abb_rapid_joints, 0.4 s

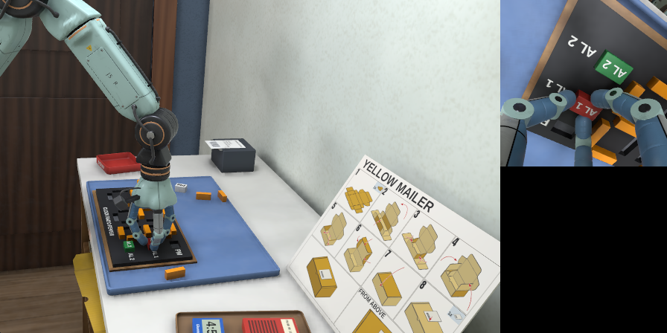R joints 12 19 111 3 40 -118, 418 -96 892, 0 0 -100, -23 97 0, 20, tips 0 -18 146, 15 9 146, -17 9 146. Torso joints 227. Base. Camera 417 -1121 1463, 18 92 -35, 98 -15 10
MoveAbsJ [12.4,18.6,111.5,3.0,40.3,-117.7], vmax, fine, tool0;
g_MoveTo 20.5;
Set_thumb [0.0,-17.8,146.5];
Set_index [15.4,8.5,146.4];
Set_middle [-16.9,9.4,146.4];
Set_torso [227.1];
Set_base [0.0,0.0,0.0];

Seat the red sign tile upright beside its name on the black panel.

MoveAbsJ [12.4,18.8,111.6,3.0,40.0,-117.7], vmax, fine, tool0;
g_MoveTo 5.7;
Set_thumb [0.0,-15.8,145.5];
Set_index [12.4,7.5,145.4];
Set_middle [-13.9,8.4,145.3];
Set_base [0.0,-0.1,0.0];
